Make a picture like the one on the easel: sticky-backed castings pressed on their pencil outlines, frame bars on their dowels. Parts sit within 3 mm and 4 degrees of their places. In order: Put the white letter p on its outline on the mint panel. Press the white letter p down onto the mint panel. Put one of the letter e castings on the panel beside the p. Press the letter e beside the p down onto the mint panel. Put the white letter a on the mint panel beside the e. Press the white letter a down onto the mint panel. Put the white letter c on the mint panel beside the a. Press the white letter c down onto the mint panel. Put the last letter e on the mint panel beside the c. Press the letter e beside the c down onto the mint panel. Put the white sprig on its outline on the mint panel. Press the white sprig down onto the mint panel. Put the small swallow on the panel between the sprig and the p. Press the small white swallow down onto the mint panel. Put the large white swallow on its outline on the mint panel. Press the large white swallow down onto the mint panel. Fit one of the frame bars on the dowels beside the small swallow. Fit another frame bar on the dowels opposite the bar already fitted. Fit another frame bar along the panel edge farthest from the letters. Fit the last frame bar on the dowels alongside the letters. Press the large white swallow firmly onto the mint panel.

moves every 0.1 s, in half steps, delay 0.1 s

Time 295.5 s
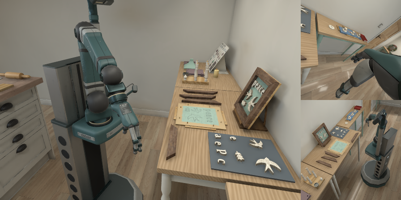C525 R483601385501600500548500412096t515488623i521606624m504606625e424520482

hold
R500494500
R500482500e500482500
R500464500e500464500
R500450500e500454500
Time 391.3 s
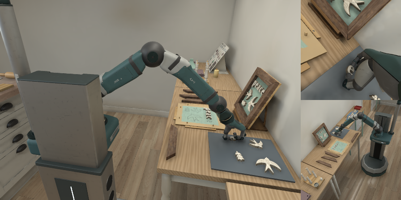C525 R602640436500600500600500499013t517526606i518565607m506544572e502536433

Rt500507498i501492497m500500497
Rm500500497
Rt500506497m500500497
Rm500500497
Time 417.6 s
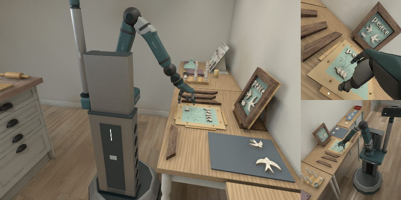C525 R560626513501600503597500474048t515503625i515589626m506544574e477504527

R620506454523538487500t500506500i500495500
R623508452525538487500t500501500i500499500
R619506452525536487500t500503500i500495500m500500499
R608506457521532487500t500502500i500497500m499500500
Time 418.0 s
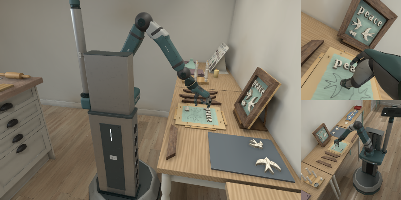C525 R586627504512597519585499448037t515511625i515583625m506544574e497514521

R584504466517526489500t500504500i500494500m500500499
R557502477510518491500t500499500i500499500m500500501
R527500487t500500499
R508500494t500499500i500502500
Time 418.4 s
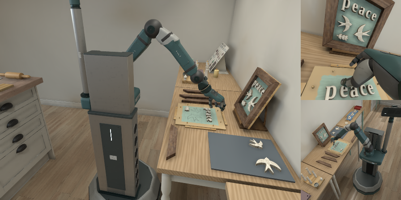C525 R602628499521594526576501435032t515514625i515578625m506544574e504519518

hold
hold
R500500500500500500500 B499500500
B493500500
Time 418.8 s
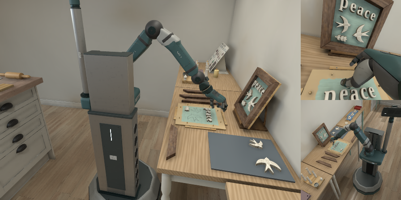C525 R603628498523594526576500435034t515513625i515580625m506544575e505519518

B483500501
B470500501
B458500502
B448500503
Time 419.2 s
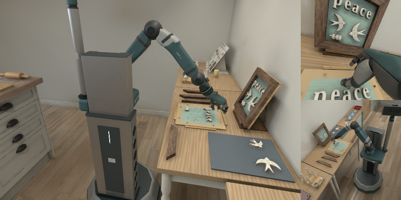C525 R601628490523594526576500435034t515513625i515580625m506544575e504519512

B441500503
B435500503
B431500503
B430500504
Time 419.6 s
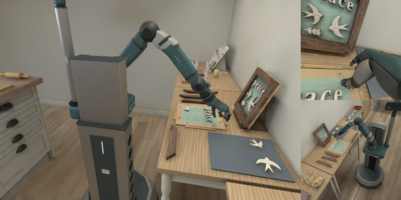C525 R595628464522594526576500435034t515513625i515580625m506544575e497519483

B431500504
B435500504
B441500503
B449500502
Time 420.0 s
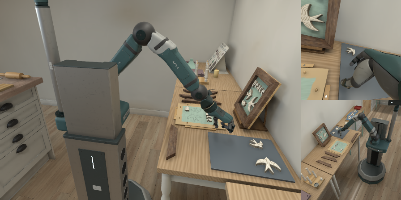C525 R590628439522594527577500436034t515513625i515580625m506544575e492519457

B459500502
B470500502
B483500501
hold
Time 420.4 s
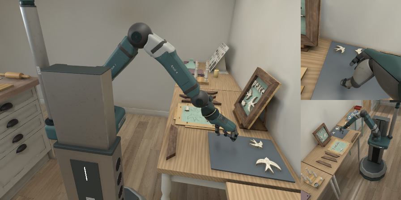C525 R587628426522594527577500437034t515513625i515580625m506544575e489519444

hold
hold
hold
hold
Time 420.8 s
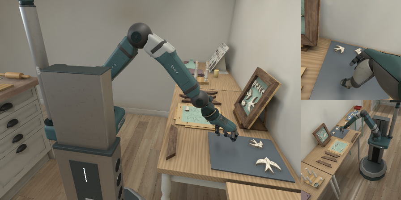C525 R587628426522594527577500437034t515513625i515580625m506544575e489519444

hold
R526500496
R555500490
R591500487500498500500
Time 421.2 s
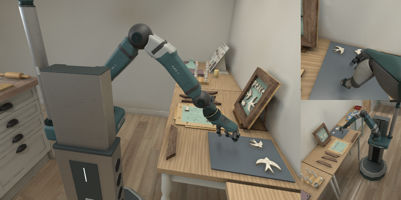C525 R590628426522594527577500437034t515513625i515580625m506544575e490520444

R614500482
R622500479
R618500478
R591498485500498498500
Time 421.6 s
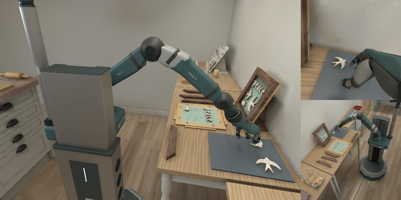C525 R613628422521594527578501437034t515513625i515580625m506544575e502532442

R561498490
R530498494
R514500497
R504500498
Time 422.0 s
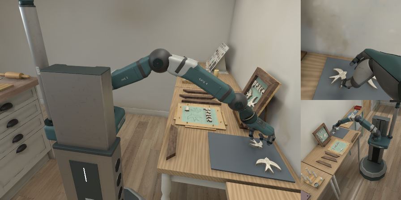C525 R624628420521594527578500438034t515513625i515580625m506544575e510543440

hold
R500498500500500500500
hold
R500500500
hold
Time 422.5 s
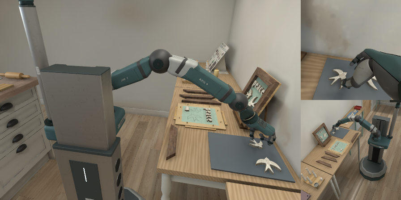C525 R625628420521594527578500438034t515513625i515580625m506544575e510544440

R500502502
R503508508
R507516515500498498500
R507524513
R503530508
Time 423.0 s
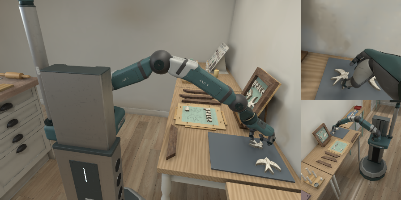C525 R625630422522594527579500439034t515513625i515580625m506544575e511545441

R502530502
R500524502
R500514500
hold
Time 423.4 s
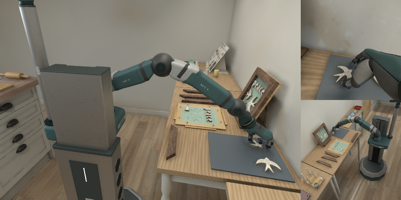C525 R626636423522594528579500439034t515513625i515580625m506544575e512548441

hold
R500502500t500506500i500494500
Rt500512500i500488500
Rt500512500i500488500
Rt499512500i500488500
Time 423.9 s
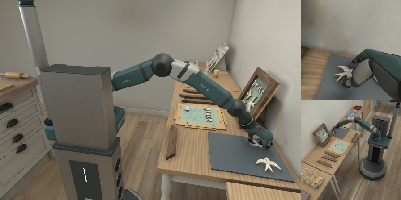C525 R626636423522594528579500439028t516516625i515575626m506544575e513548441

R500502498t499511500i500494500
Rt499503499
Rt499509498i501493498m500500498
Rt500514496i502487496m500500497
Rt500519495i503484495m500500497
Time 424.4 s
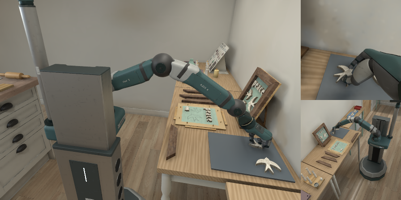C525 R626636423522594528579500439016t517522625i516564625m506544573e512548441

Rm500500497
Rm500500497
Rm500500497
Rm500500497
Rm500500497
R500498498
Rm500500497
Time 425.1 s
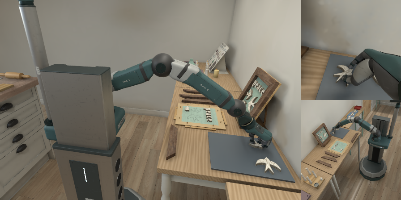C525 R626636423522594528579500439015t518524624i517563625m506544567e513548441

R500496500t499514497i500488496m500500497
R500492500t500509498i500492498
R498478502t500507499i500494499m500501498
R494466500
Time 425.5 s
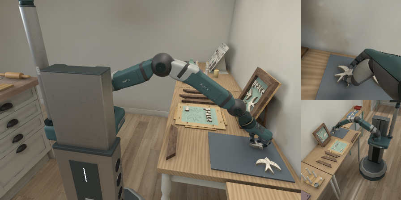C525 R626635423522594528579500439015t516524624i515564625m506544564e512548441

R474468498i501493498
R448480492500502502500
R419492488500504502500
R397496485500506500500
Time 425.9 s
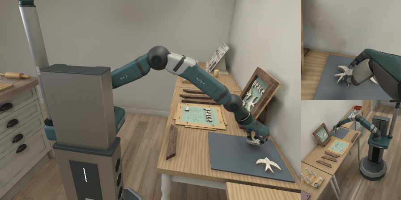C525 R619630422522594527578500438016t516524625i515564625m506545563e508541441

R381498483500508500500t500510498i501491498
R377500479500510500500t500511497i501490497
R377500479500510502500t500513497i501488497
R375500479500510502500t501514497i502487496
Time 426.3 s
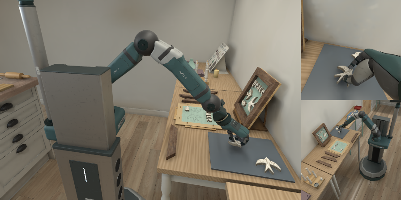C525 R592629417525593526574499433015t516524624i515564625m506545563e492523440

R375500481500510502500t501515496i503485495
R375502481500512502500t501516496i503484495
R381502481502512502500
R393500482502512502500
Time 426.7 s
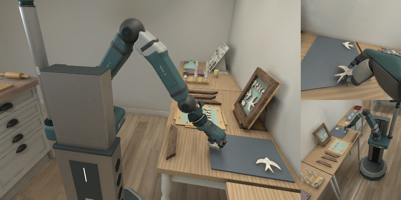C525 R567629414526593524568499427014t515525624i516564625m506545563e479514441

R417500484500510502500
R443500488500506502500
R470502494
R490500497t501511498i501490497
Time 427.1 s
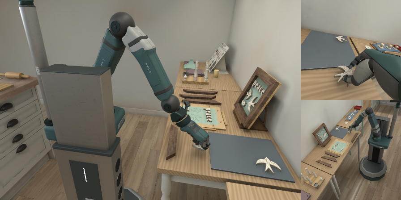C525 R554629412527594522565500424014t515525624i516564625m506545563e473510442

Rt500507499i500494499
hold
hold
Ri501492498
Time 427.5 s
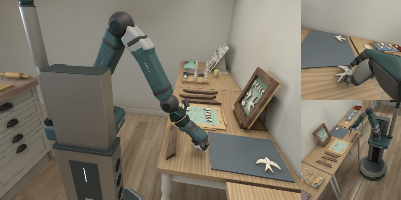C525 R554629412527594522565500424015t515525624i515565626m506545563e472510442

B502500500
B509500500
B518500500
B529500499
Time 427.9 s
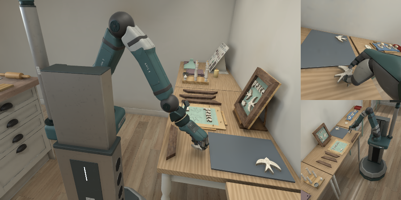C525 R555629415527594523565500424015t515524625i515565626m506545563e473510445

B538500499
B547500498
B554500498
B561500498
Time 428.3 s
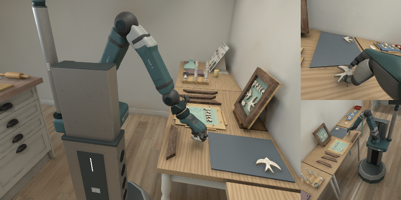C525 R558629432527594522564500424015t515524625i515565626m506545563e476510462

B566500498
B570500498
B573500497
B574500497
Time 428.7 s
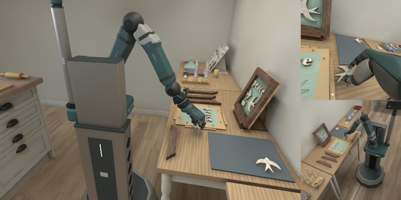C525 R563629456527594522564500423015t515524625i515565626m506545563e480510482

B573500497
B571500498
B568500498
B563500498
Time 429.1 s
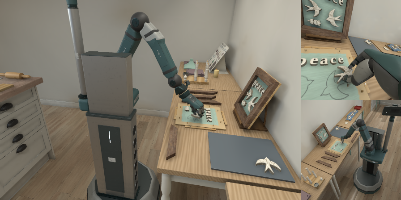C525 R569629484527594522564500423015t515524625i515565626m506545563e486510512

B557500498
B550500499
B542500499
B533500499
